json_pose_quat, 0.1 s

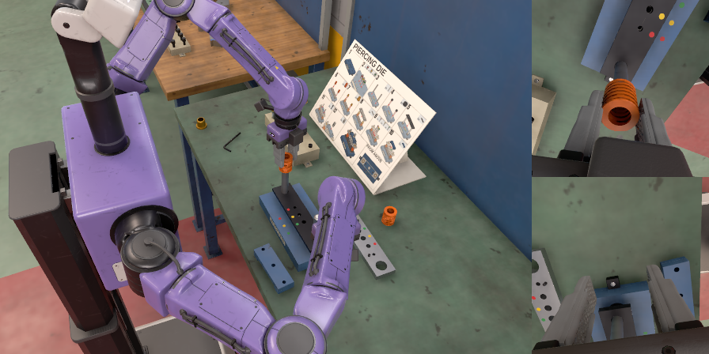R 449 -220 153, 0 0 -100, -100 -6 0, 52. L 460 91 190, 0 0 -100, -95 -31 0, 35. Base. Camera 91 -775 1077, 24 66 -71, 94 -34 -1
{"right": {"position": [0.449, -0.220, 0.153], "rotation": [0.000, 0.727, -0.686, 0.000], "gripper": 0.052}, "left": {"position": [0.460, 0.091, 0.190], "rotation": [0.001, 0.810, -0.586, -0.001], "gripper": 0.035}, "base": [0.000, 0.000, 0.000]}

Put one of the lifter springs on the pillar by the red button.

{"left": {"position": [0.460, 0.091, 0.186], "rotation": [0.001, 0.810, -0.587, -0.001], "gripper": 0.000}}
